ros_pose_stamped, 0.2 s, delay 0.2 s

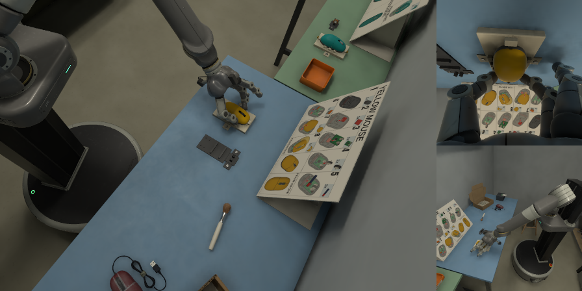R 683 186 44, 61 -21 -76, 33 94 0, 45, tips 0 -36 176, 30 95 176, 0 32 178, -30 95 176. Camera 660 -359 861, -2 44 -90, 97 22 9
pose: {position: {x: 0.6833, y: 0.1857, z: 0.0437}, orientation: {x: 0.155, y: 0.926, z: -0.058, w: 0.340}}
gripper: {position: 0.0451}
thumb: {thumb_x: 0.0000, thumb_y: -0.0359, thumb_z: 0.1761}
index: {index_x: 0.0303, index_y: 0.0946, index_z: 0.1761}
middle: {middle_x: 0.0000, middle_y: 0.0324, middle_z: 0.1780}
ring: {ring_x: -0.0303, ring_y: 0.0951, ring_z: 0.1761}

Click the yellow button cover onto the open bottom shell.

pose: {position: {x: 0.6832, y: 0.1853, z: 0.0452}, orientation: {x: 0.155, y: 0.926, z: -0.059, w: 0.339}}
gripper: {position: 0.0632}
thumb: {thumb_x: 0.0000, thumb_y: -0.0452, thumb_z: 0.1761}
index: {index_x: 0.0303, index_y: 0.1076, index_z: 0.1696}
middle: {middle_x: 0.0000, middle_y: 0.0424, middle_z: 0.1780}
ring: {ring_x: -0.0303, ring_y: 0.1076, ring_z: 0.1696}
